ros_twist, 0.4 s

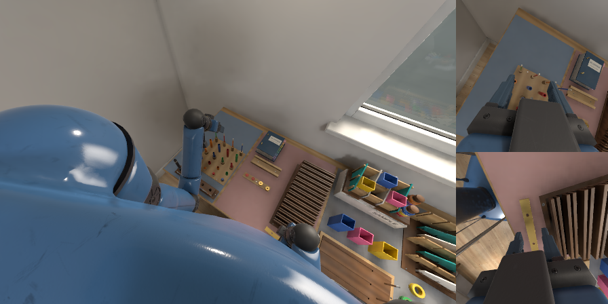R 210 -170 807, 1 1 -100, 97 -25 1, 40. L 510 301 966, 56 0 -83, 13 -99 9, 70. Base. Camera 91 29 1556, 47 22 -86, 43 -90 0

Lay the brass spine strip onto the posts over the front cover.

right_twist: {linear: {x: -0.007, y: -0.006, z: -0.032}, angular: {x: -0.02, y: 0.00, z: -0.01}}
right_gripper: {position: 0.040}
left_twist: {linear: {x: 0.000, y: 0.000, z: 0.000}, angular: {x: 0.00, y: 0.00, z: 0.00}}
left_gripper: {position: 0.070}
cmd_vel: {linear: {x: 0.000, y: 0.000}, angular: {z: 0.000}}
